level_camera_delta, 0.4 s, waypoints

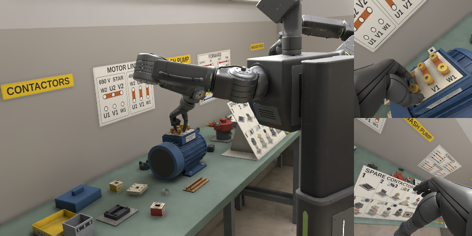R 442 167 1618, 0 100 0, -50 0 86, 81, tips 13 -10 103, 18 89 104, 3 90 105, -11 90 102, -24 88 86. L -12 402 1462, 3 100 0, 87 -3 -49, 12, tips 13 -22 104, 13 -57 105, 5 -36 61, -8 -34 53, -19 -33 48. Base. Camera 599, -2 23 97, 100 7 0

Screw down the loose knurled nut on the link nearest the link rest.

R502501501500500500500 L496497499499427503501t500500500i500500500m500499501r500500502l500500501 B500500500
